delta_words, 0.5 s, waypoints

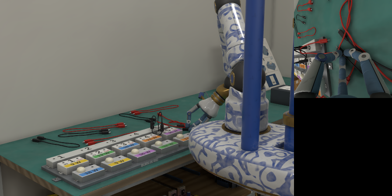R 169 583 1833, -67 74 5, 74 67 -6, 8, tips 0 -11 147, 11 4 146, -11 4 146. Base. Camera 599, 0 24 97, 100 2 0

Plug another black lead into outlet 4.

R right 5 near 2 tipaway 0 close 8t500506497i492498496m507498496 B500500500
